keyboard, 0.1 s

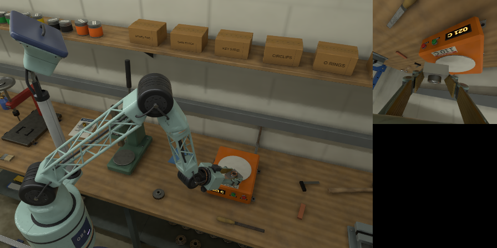R 248 1201 992, 70 54 46, -56 2 83, 69. Base. Camera 2274, 0 64 76, 100 0 0

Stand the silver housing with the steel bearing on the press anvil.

> a25 w2 q4 x9
